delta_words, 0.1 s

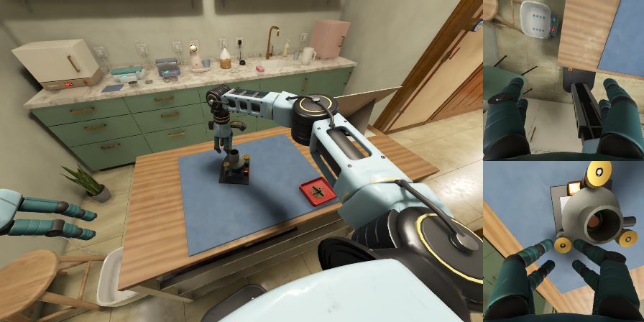R -71 461 514, 0 100 0, -15 1 -99, 28, tips 18 -22 131, 19 22 131, -19 22 131, -19 -22 131. L -329 282 81, 0 100 0, 88 0 47, 112, tips 19 66 131, 19 -66 131, -19 -66 131, -19 66 131. Base. Head -28 47. Camera 578, 0 73 69, 100 0 0

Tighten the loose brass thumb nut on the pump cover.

R right 0 tipaway 0 close 1t500503500i500498500m500499500r500502500 L right 0 B500500500 E501500
